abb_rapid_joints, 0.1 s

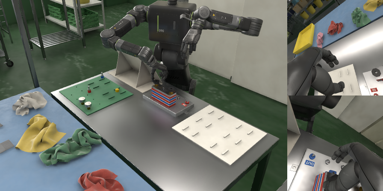R joints 74 17 -91 95 109 -72 -71, 305 39 150, 0 -1 -100, -80 60 0, 57, tips 18 6 124, 24 78 125, 7 77 126, -10 40 66, -22 39 60. L joints 102 69 -78 128 80 -81 50, 399 241 386, 0 0 -100, -98 18 0, 46, tips 15 -16 124, 24 -77 125, 6 -78 125, -10 -40 66, -22 -39 59. Torso joints 381. Base. Camera 1728 619 968, -77 -37 -52, -43 90 -2
T_ROB_R: MoveAbsJ [74.0,17.5,-91.0,95.1,108.9,-71.6,-71.5], vmax, fine, tool0;
T_ROB_R: g_MoveTo 56.5;
T_ROB_R: Set_thumb [17.9,5.9,124.5];
T_ROB_R: Set_index [24.2,77.6,125.4];
T_ROB_R: Set_middle [6.6,77.2,125.6];
T_ROB_R: Set_ring [-10.0,40.1,65.9];
T_ROB_R: Set_little [-21.5,39.0,59.7];
T_ROB_L: MoveAbsJ [102.4,68.6,-78.3,127.5,79.9,-81.3,49.9], vmax, fine, tool0;
T_ROB_L: g_MoveTo 46.1;
T_ROB_L: Set_thumb [15.4,-16.2,124.2];
T_ROB_L: Set_index [23.8,-77.2,125.4];
T_ROB_L: Set_middle [6.4,-77.6,124.9];
T_ROB_L: Set_ring [-9.6,-40.2,65.6];
T_ROB_L: Set_little [-21.6,-38.6,59.3];
Set_torso [381.4];
Set_base [0.0,0.0,0.0];

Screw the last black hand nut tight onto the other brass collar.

T_ROB_R: MoveAbsJ [73.7,15.7,-91.2,95.5,108.2,-70.7,-69.6], vmax, fine, tool0;
T_ROB_R: g_MoveTo 44.0;
T_ROB_R: Set_thumb [18.3,19.3,124.5];
T_ROB_R: Set_index [24.1,77.2,125.4];
T_ROB_R: Set_middle [6.7,77.1,125.7];
T_ROB_R: Set_ring [-10.1,39.8,65.3];
T_ROB_R: Set_little [-21.2,39.0,59.8];
T_ROB_L: MoveAbsJ [102.3,68.7,-78.3,127.5,79.9,-81.2,49.7], vmax, fine, tool0;
T_ROB_L: g_MoveTo 46.0;
T_ROB_L: Set_thumb [15.3,-15.6,124.2];
T_ROB_L: Set_index [23.8,-77.3,125.4];
T_ROB_L: Set_middle [6.4,-77.8,124.8];
T_ROB_L: Set_ring [-9.7,-40.2,65.7];
T_ROB_L: Set_little [-21.2,-39.4,59.4];
Set_base [-0.1,0.1,0.0];
